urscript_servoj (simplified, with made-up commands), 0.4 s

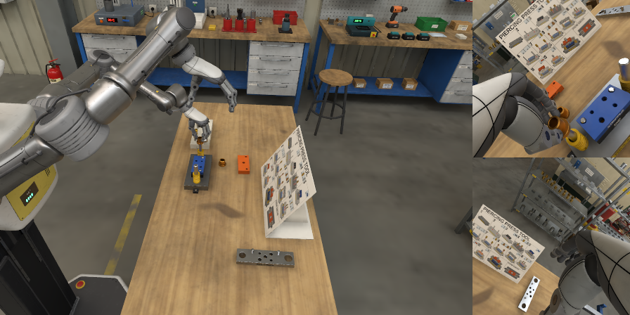R joints 121 23 -68 51 -100 92 -127, 658 129 573, 0 0 -100, 100 0 0, 104, tips 9 -10 133, 25 112 135, 7 113 135, -11 113 131. L joints 14 95 -34 110 77 -30 16, 560 544 153, 3 -1 -100, -97 25 -4, 16, tips 16 -35 134, 26 -68 135, 7 -66 135, -11 -46 60. Torso joints 834. Base. Camera 743 -683 1031, 0 78 -63, 100 3 3
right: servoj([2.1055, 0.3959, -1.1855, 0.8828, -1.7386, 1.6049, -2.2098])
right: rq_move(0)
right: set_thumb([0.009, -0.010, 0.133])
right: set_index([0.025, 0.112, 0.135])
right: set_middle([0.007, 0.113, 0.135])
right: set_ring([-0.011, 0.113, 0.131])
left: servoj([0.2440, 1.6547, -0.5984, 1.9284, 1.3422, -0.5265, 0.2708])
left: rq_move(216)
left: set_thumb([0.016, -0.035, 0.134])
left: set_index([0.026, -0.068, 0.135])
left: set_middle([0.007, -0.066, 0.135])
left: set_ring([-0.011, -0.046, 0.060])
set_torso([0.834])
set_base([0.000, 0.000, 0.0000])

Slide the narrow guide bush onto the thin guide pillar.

right: servoj([2.1053, 0.3971, -1.1855, 0.8851, -1.7387, 1.6050, -2.2087])
left: servoj([0.2177, 1.5720, -0.6244, 1.8888, 1.2400, -0.5032, 0.2903])
left: rq_move(252)
left: set_thumb([0.017, -0.048, 0.130])
left: set_index([0.024, -0.060, 0.133])
left: set_middle([0.007, -0.059, 0.133])
left: set_ring([-0.012, -0.047, 0.060])
set_base([0.000, 0.000, 0.0004])
